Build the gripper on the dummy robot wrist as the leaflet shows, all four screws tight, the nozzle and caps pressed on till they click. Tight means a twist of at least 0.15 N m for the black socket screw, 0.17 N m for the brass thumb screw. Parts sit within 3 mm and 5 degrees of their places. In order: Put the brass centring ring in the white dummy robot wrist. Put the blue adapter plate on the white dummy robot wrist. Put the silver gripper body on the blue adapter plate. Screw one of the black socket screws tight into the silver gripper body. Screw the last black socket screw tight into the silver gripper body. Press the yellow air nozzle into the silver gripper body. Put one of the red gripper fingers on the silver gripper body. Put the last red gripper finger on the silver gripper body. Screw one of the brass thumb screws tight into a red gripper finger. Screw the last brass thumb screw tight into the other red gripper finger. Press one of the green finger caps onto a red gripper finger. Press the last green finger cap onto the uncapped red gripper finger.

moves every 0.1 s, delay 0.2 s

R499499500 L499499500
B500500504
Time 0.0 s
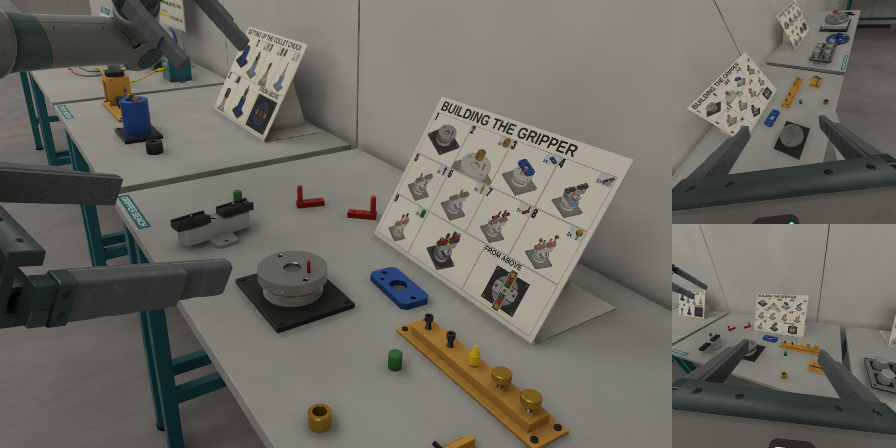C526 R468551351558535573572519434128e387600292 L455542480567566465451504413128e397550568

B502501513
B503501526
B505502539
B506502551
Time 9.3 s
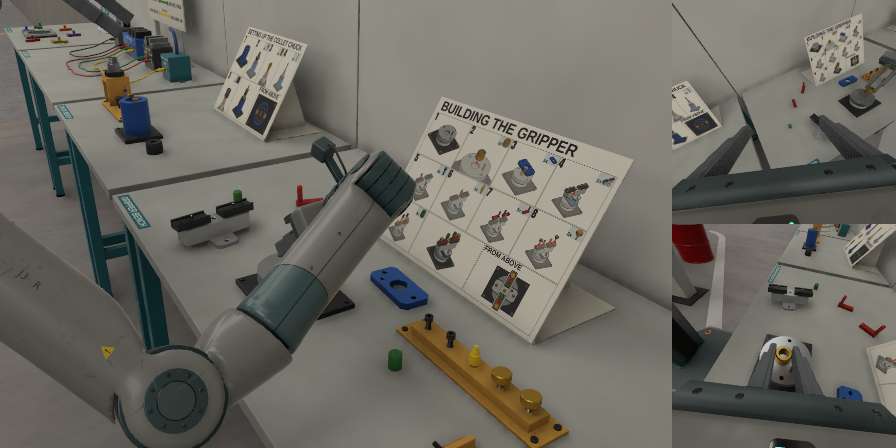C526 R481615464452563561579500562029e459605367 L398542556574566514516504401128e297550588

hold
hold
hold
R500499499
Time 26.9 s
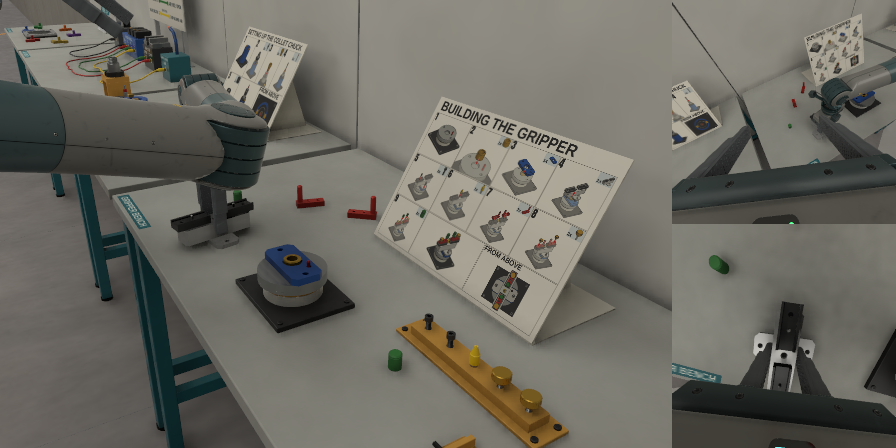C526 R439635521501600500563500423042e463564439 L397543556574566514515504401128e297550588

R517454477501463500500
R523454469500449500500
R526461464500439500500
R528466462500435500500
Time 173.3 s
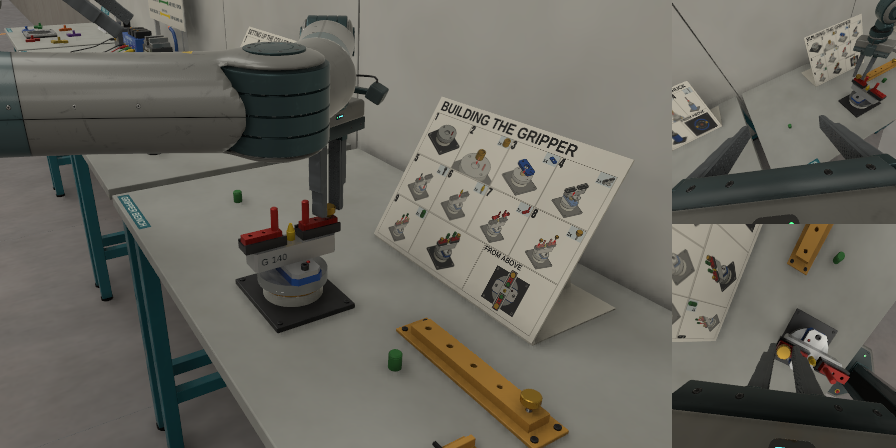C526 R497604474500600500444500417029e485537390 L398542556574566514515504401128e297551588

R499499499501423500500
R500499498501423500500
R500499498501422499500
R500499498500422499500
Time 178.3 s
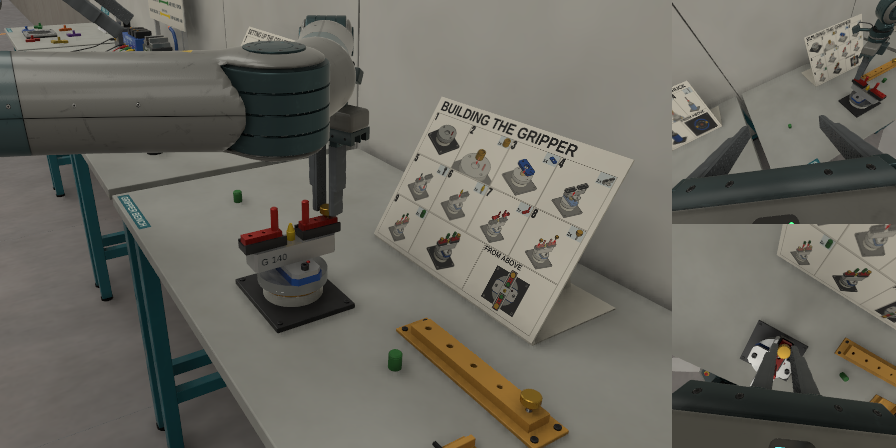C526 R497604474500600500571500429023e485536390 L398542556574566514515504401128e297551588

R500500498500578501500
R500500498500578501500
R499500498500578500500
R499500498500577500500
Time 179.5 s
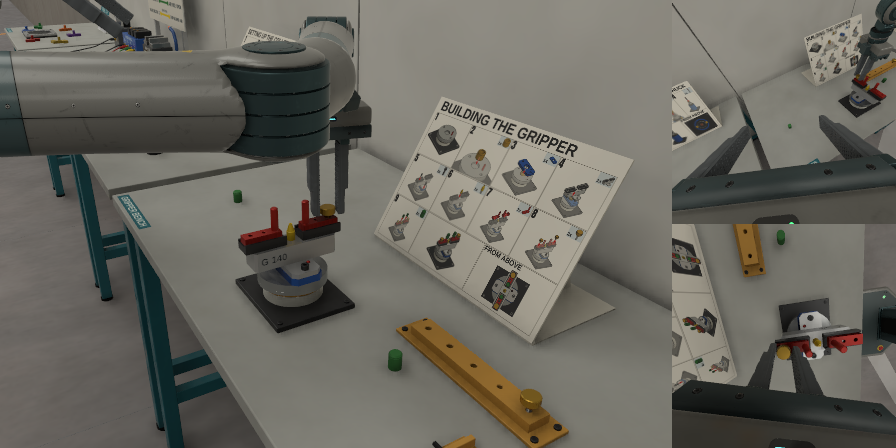C526 R497604474500600500403500476029e485536389 L398542556574566514515504401128e297550588

R499499499500427500500
R499499498501424500500
R500499499501423500500
R500499499501423500500
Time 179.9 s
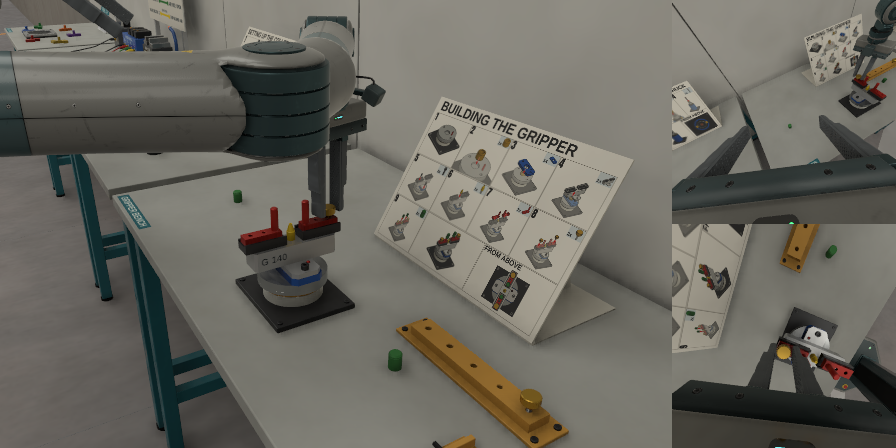C526 R497604474500600500436500423029e485537390 L398542556574566514515504401128e297550588

R500499499500423499500
R499499499500423499500e500497502
R499499498500422499500
R499499498500422500500
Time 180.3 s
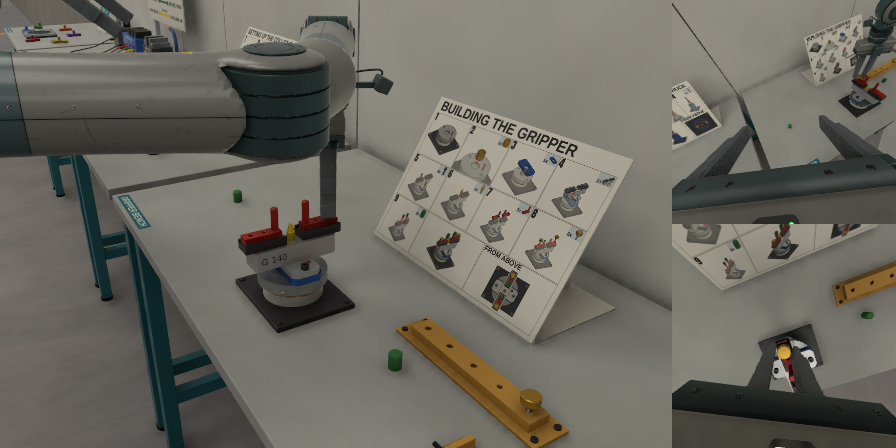C526 R497604474500600500514500401029e485537390 L398542556574566514515504401128e297550588

R500499498500423500500
R500499499500423500500
R500499499500423500500
R500499499500423500500
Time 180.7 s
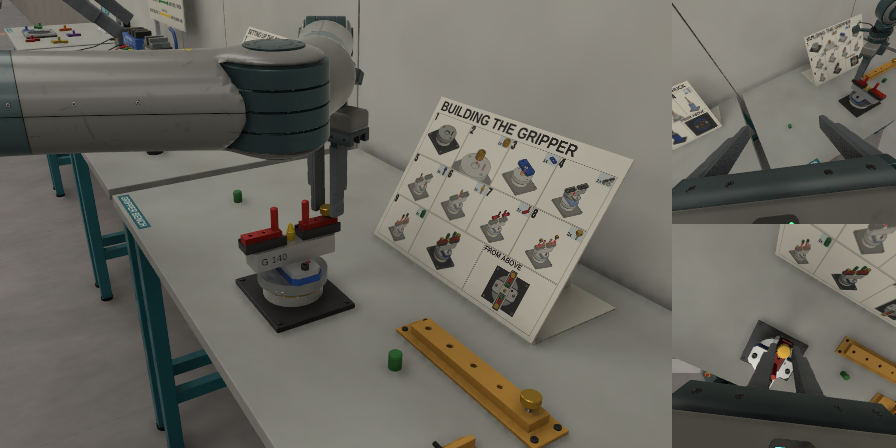C526 R497604474500600500583500444029e485536390 L397542556574566514515504401128e297551588

R499499499500423500500
R499499499500423500500
R499499499500422500500
R500499498500422500500
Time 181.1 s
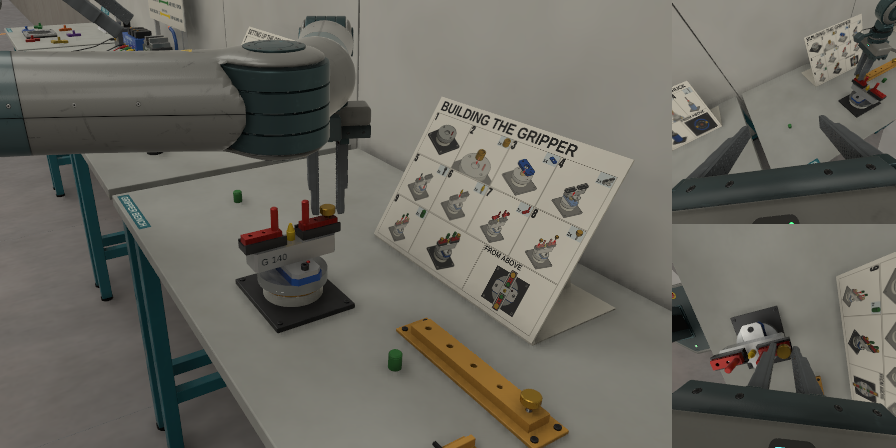C526 R497604474500600500597500524029e485536390 L398542556574566514515504401128e297551588

R500499498500422500500e500498501
R500499498500423500500
R500499499500423500500
R499499499500423500500
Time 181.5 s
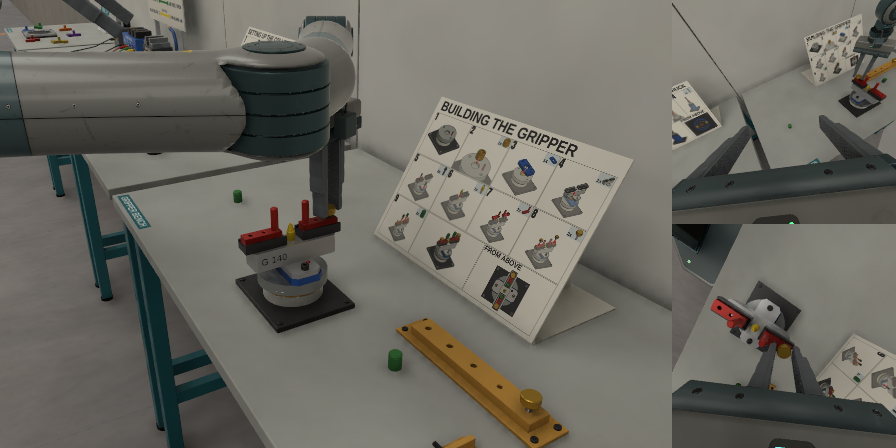C526 R497604474500600500547500588029e485536390 L398542556574566514515504401128e297551588

R499499499500425500500
R499499499500437500500
R500499498500453500500
R500499498500472500500
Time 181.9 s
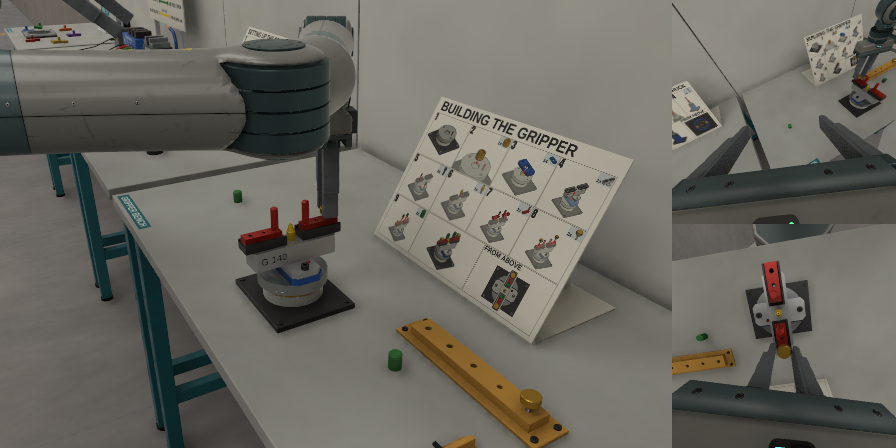C526 R496604474500600500468500595029e485536390 L398542556574566514515504401128e297550588

R500499498500486500500
hold
R500499499500498500471
hold
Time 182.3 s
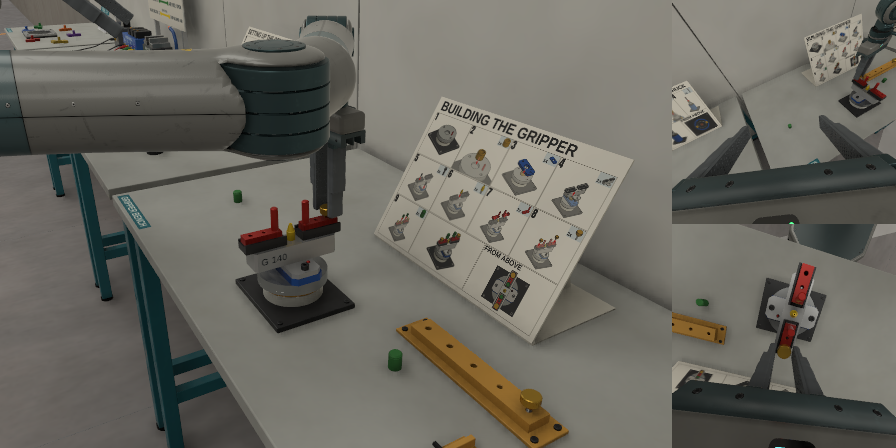C526 R497604474500600500439500579029e485536389 L398542556574566514515504401128e297550588

hold
hold
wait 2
R500499499500524500500
R500499499500547500500
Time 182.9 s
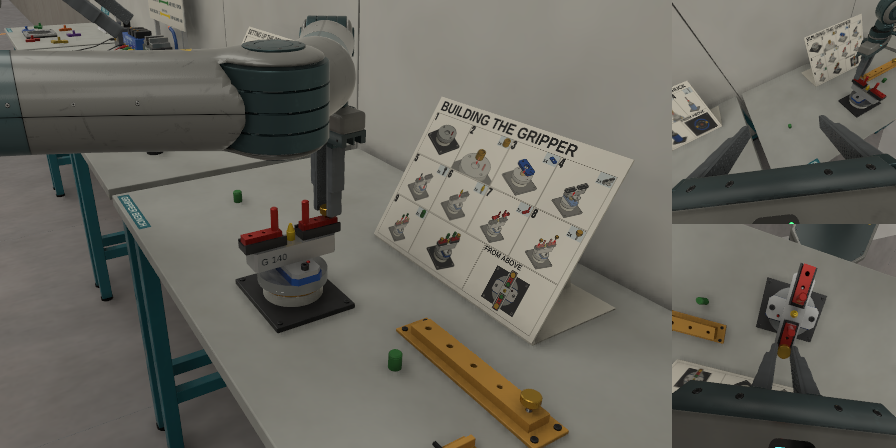C526 R497604474500600500438500578023e485536390 L397542556574566514515504401128e297550588

R500499499500567500500e500499502
R500499498500574500500
R500499498500577500500
R500499498500577500500
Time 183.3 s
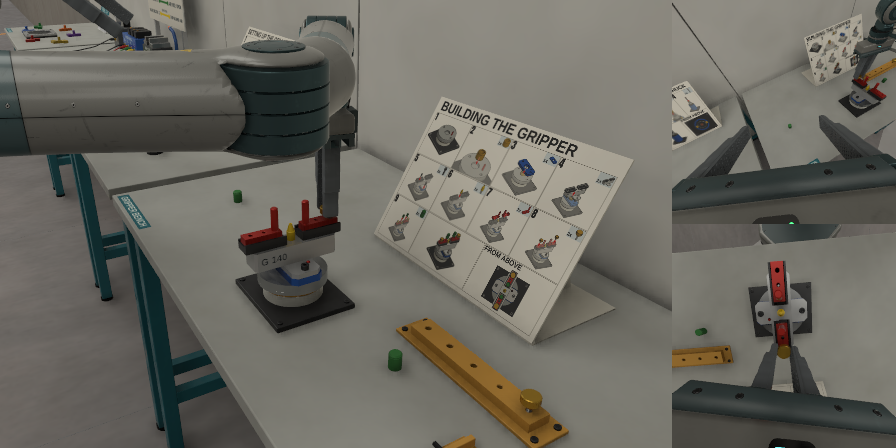C526 R497604474500600500480500598023e485536390 L397542556574566514515504401128e297551588

R500499498500577500500
R500499498500577500500
R500499498500578500500
R500499498500578500500e500498503
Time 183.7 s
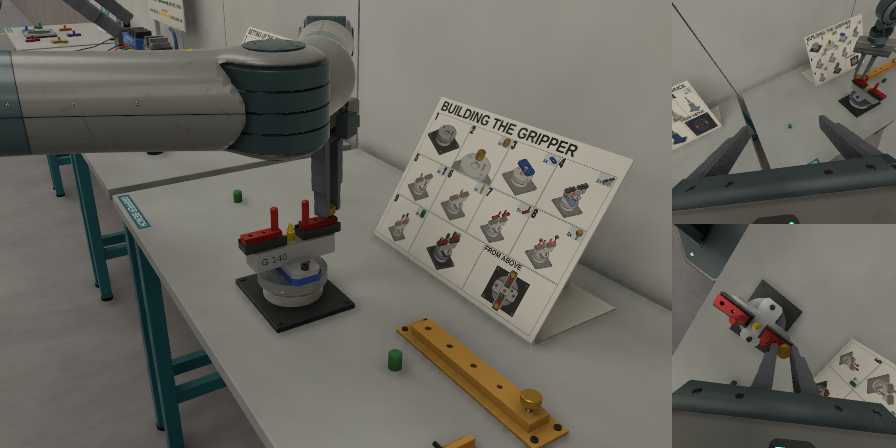C526 R497604474500600500559500581023e485536390 L397542556574566514516504401128e297551588

R500499498500578500500
R500499498500577501500
R500499498500577501500
R500499498500577500500
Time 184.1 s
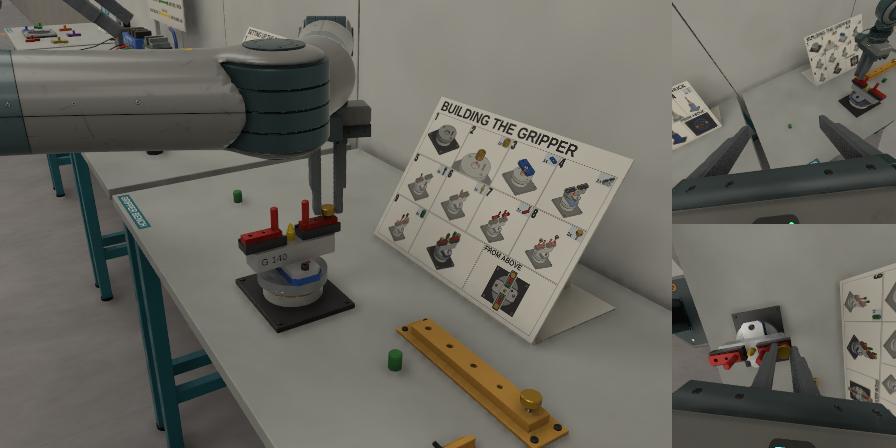C526 R497604474500600500599500510023e485536390 L397542556574566514515504401128e297551588

R500499498500578500500
R500499498500578500500
R500499498500578500500
R500499498500577500500
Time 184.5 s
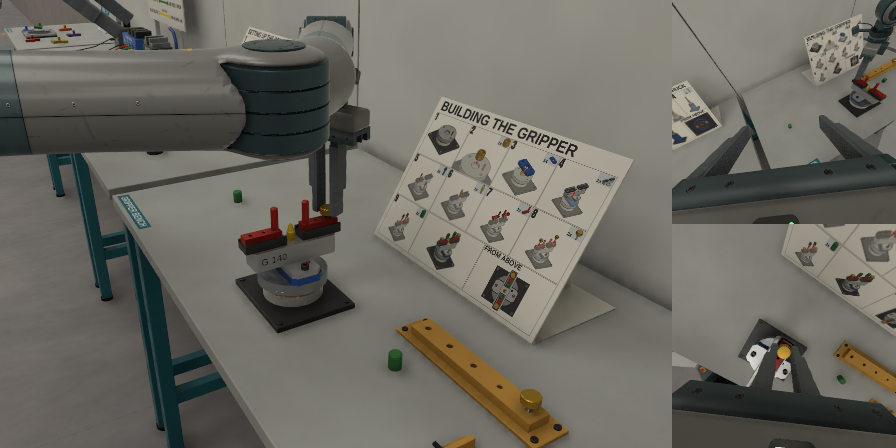C526 R497604474500600500574500433023e485536390 L397542556574566514516504401128e297551588

R500499498500578500500e500498503
R500499498500578500500
R500499498500579500500
R499499498500579500500
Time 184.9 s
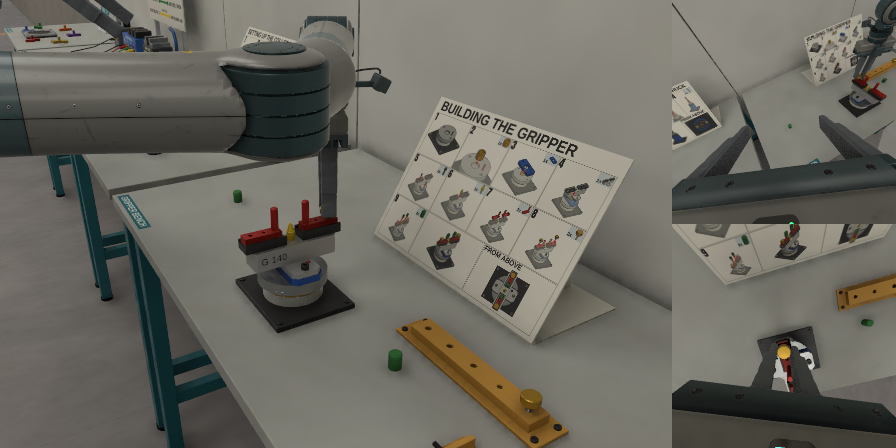C526 R497604474500600500502500400024e485537390 L398542556574566514515504401128e297550588

R499499499500577500500
R499499499500572500500
R499499499500552500500
hold
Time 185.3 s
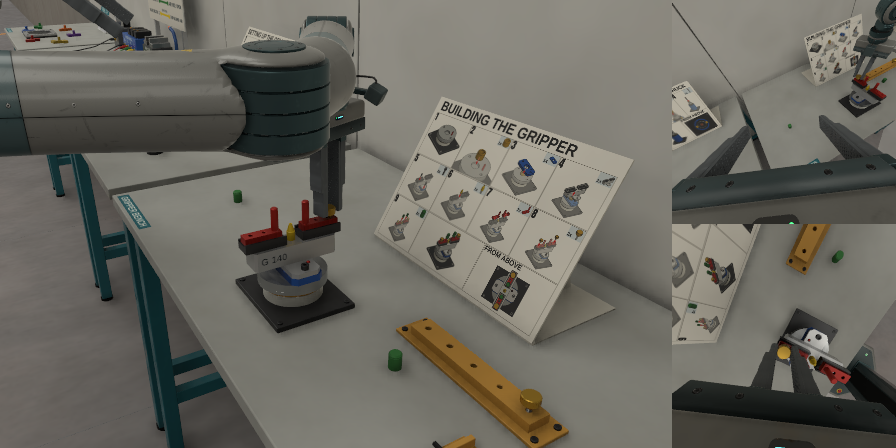C526 R497604474500600500427500431024e485536390 L398542556574566514515504401128e297550588

hold
hold
hold
hold
